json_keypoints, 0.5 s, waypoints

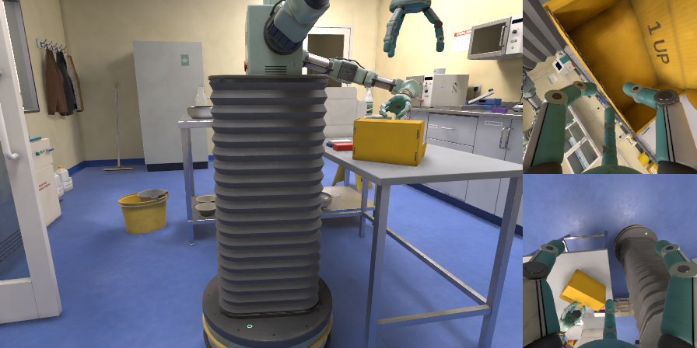R 335 -329 1179, 0 0 -100, -87 50 0, 138, tips 0 -77 146, 66 39 147, -67 39 147. L 510 51 967, -58 -67 -47, 30 36 -88, 44, tips 0 30 147, 26 -15 146, -26 -15 146. Base. Camera -108 -1169 1071, 7 97 -25, 100 -8 -1
{"right": {"points": [334.3, -329.3, 1298.5, 403.3, -368.6, 1178.7, 266.0, -290.1, 1178.3], "thumb": [0.0, -77.5, 146.5], "index": [66.4, 38.6, 146.8], "middle": [-66.6, 38.6, 146.9]}, "left": {"points": [578.6, 131.3, 1023.6, 519.2, 62.5, 938.9, 499.8, 39.4, 995.7], "thumb": [0.0, 30.4, 146.6], "index": [25.9, -15.2, 146.3], "middle": [-25.8, -15.3, 146.2]}, "base": [0.0, 0.0, 0.000]}

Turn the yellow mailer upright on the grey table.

{"right": {"points": [334.3, -329.5, 1298.5, 403.8, -369.0, 1178.7, 265.5, -289.9, 1178.3], "thumb": [0.0, -77.3, 146.5], "index": [66.7, 38.7, 147.0], "middle": [-67.0, 38.7, 146.8]}, "left": {"points": [558.9, 111.5, 1024.3, 500.3, 41.8, 939.8, 481.1, 18.7, 996.7], "thumb": [0.0, 30.6, 146.6], "index": [26.1, -15.4, 146.4], "middle": [-26.0, -15.5, 146.3]}, "base": [0.3, -0.3, -0.001]}
